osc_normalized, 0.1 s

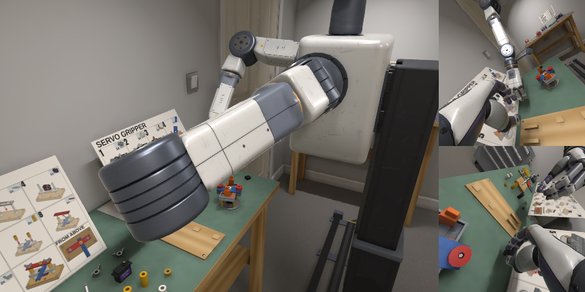R 474 77 54, 26 1 -97, -4 100 0, 6, tips 15 37 124, 23 58 125, 6 58 125, -10 41 57, -22 41 52. L 421 226 162, 13 -38 -92, -27 87 -40, 30, tips 15 -24 125, 23 -69 126, 7 -69 125, -10 -41 66, -21 -39 60. Base. Camera -71 757 596, 48 -78 -39, -86 -52 -1

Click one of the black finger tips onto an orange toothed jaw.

[0.000, 0.000, 0.000, 0.000, 0.000, 0.000, 1.00, 0.000, 0.000, 0.000, 0.000, 0.000, 0.000, 0.000, 0.000, 0.000, -0.001, 0.006, -0.006, 0.000, 0.000, 0.000, 0.000, 0.000, 0.000, 0.000, 0.000, 0.000, 0.38, 0.000, 0.000, 0.000, 0.000, 0.000, 0.000, 0.000, 0.000, 0.000, 0.000, 0.000, 0.000, 0.000, 0.000, 0.000, 0.000, 0.000, 0.000]
